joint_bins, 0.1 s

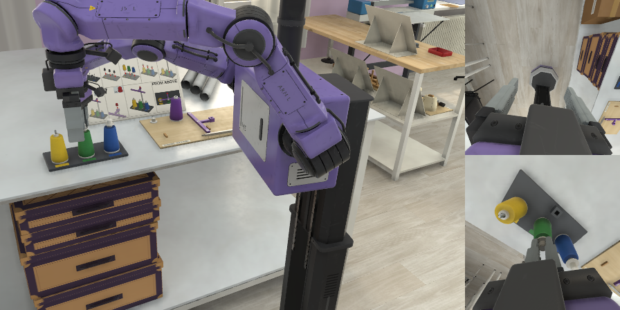R joints 115 0 -49 71 71 -77 -2, 547 -502 1010, 0 0 -100, -49 -87 0, 15. L joints 151 -4 19 63 28 -107 52, 555 115 1288, 0 0 -100, 0 -100 0, 94. Torso joints 824. Base. Camera 532 1013 1689, -29 -83 -48, -95 31 4

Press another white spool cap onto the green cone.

128 128 128 128 128 128 128 0 128 128 128 128 128 128 128 255 128 128 128 128
